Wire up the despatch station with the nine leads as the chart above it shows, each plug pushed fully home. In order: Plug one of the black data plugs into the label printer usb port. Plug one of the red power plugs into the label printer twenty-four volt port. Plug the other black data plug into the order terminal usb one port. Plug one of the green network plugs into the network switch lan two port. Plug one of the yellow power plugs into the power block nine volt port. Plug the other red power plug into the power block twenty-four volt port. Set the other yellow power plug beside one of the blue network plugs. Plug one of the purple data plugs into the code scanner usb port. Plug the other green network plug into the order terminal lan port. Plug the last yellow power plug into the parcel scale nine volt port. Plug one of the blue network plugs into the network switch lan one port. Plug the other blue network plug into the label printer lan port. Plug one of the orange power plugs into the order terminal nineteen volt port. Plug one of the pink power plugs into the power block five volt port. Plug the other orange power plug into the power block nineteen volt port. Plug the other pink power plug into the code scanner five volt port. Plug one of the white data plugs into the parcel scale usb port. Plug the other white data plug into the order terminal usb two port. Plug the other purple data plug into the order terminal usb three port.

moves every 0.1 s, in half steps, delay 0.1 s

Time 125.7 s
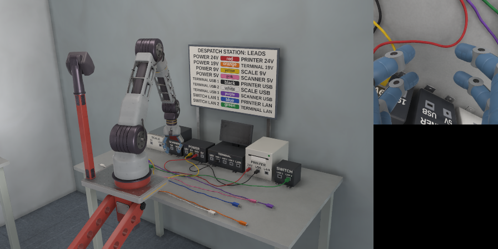C518 R472693724500600500400500498044t518470647i518530647m482530646r482470647e455550677

R421506525500442503500
R413514527499442502500
R407524528500448500500
R408530526500458500500
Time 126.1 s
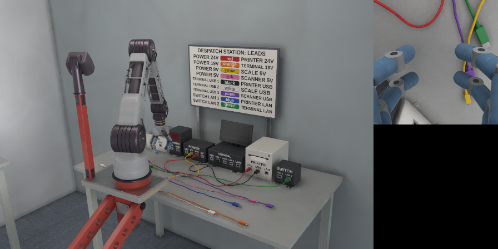C518 R453695731500600500412500453044t518470647i518530647m482530646r482470647e444551683

R429526521500470500500
R455518515502482501500
R480508508
hold
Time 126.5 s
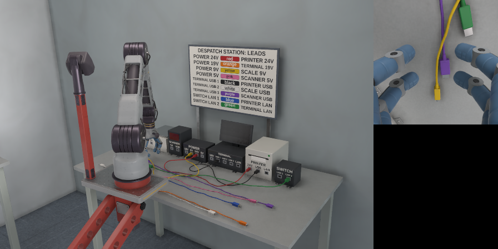C518 R442700734500600501420501440044t518470647i518530647m482530646r482470647e438554687

hold
hold
R491506513t500504500i500496500m500497500r500503500
R478512531t500507500i500493500m500493500r500507500
